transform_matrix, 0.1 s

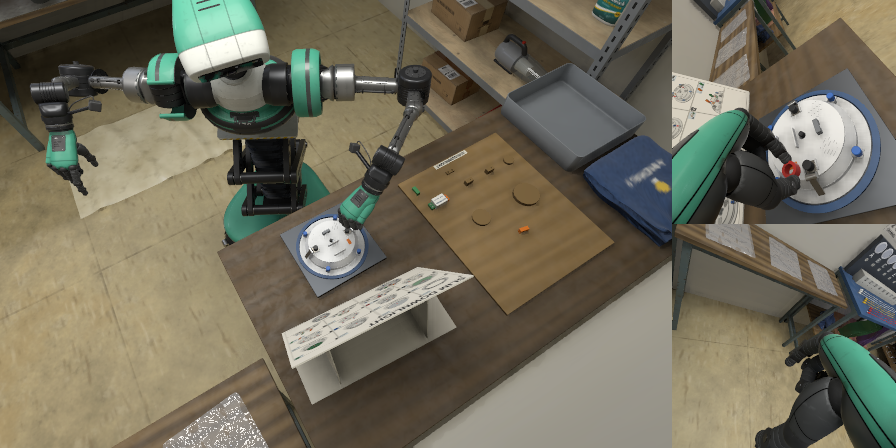R 398 -382 1013, 0 0 -100, 100 1 0, 55, tips 15 -1 125, 15 94 125, 6 43 74, -10 40 66, -22 39 60. L 493 321 904, 0 0 -100, -65 76 0, 6, tips 15 -32 125, 15 -61 126, 6 -44 64, -10 -42 57, -22 -41 52. Base. Camera 1056 301 1870, -50 -2 -87, 1 100 -3
right matrix: -0.007 1.000 0.002 0.398 1.000 0.007 -0.001 -0.382 -0.001 0.002 -1.000 1.013; gripper: 0.055; thumb: 0.015 -0.001 0.125; index: 0.015 0.094 0.125; middle: 0.006 0.043 0.074; ring: -0.010 0.040 0.066; little: -0.022 0.039 0.060
left matrix: -0.762 -0.648 0.000 0.493 -0.648 0.762 0.000 0.321 0.000 0.000 -1.000 0.904; gripper: 0.006; thumb: 0.015 -0.032 0.125; index: 0.015 -0.061 0.126; middle: 0.006 -0.044 0.064; ring: -0.010 -0.042 0.057; little: -0.022 -0.041 0.052
base: 0.000 0.000 0.000

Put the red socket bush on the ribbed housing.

right matrix: -0.007 1.000 0.002 0.398 1.000 0.007 0.000 -0.382 0.000 0.002 -1.000 1.013; gripper: 0.054; index: 0.015 0.094 0.126; middle: 0.006 0.043 0.075; ring: -0.010 0.040 0.067; little: -0.021 0.039 0.060
left matrix: -0.823 -0.568 0.005 0.513 -0.568 0.823 -0.009 0.279 0.001 -0.010 -1.000 0.897; gripper: 0.000; thumb: 0.016 -0.041 0.123; index: 0.017 -0.052 0.123; middle: 0.006 -0.044 0.065; little: -0.021 -0.040 0.053
